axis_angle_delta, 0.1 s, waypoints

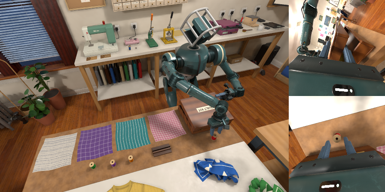R 625 -105 63, 21 0 -98, 0 -100 0, 43. L 375 55 99, 0 -100 -1, -18 1 -98, 40. Base. Camera 977 -615 864, -71 13 -69, 24 97 -6

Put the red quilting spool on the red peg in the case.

right position: 0.6 0.0 -2.1; rotation: -0.49 -0.87 0.02 0.4
left position: 0.0 0.1 0.1; gripper: 4.0
base: 0.0 0.0 0.0
